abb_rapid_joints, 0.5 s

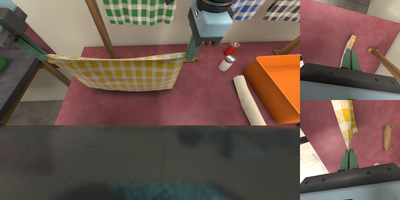R joints 143 34 -93 111 109 -93 -14, 442 -120 1066, 7 -1 -100, 100 2 7, 2. L joints 124 66 -69 118 -82 107 -36, 440 328 1066, 15 0 -99, 99 1 15, 2. Torso joints 392. Base. Head 0 63. Camera 183 0 1275, 45 0 -89, 0 -100 0
T_ROB_R: MoveAbsJ [142.9,33.7,-92.7,110.8,109.4,-92.5,-13.9], vmax, fine, tool0;
T_ROB_R: g_MoveTo 1.8;
T_ROB_L: MoveAbsJ [123.9,66.1,-68.9,118.2,-81.9,106.8,-36.4], vmax, fine, tool0;
T_ROB_L: g_MoveTo 2.3;
Set_torso [391.9];
Set_base [0.0,0.0,0.0];
Set_head [0.1,63.1];

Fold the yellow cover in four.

T_ROB_R: MoveAbsJ [146.7,30.9,-92.1,99.6,110.0,-96.0,-21.5], vmax, fine, tool0;
T_ROB_R: g_MoveTo 0.0;
T_ROB_L: MoveAbsJ [131.6,61.0,-71.4,109.6,-83.9,107.4,-39.8], vmax, fine, tool0;
T_ROB_L: g_MoveTo 0.0;
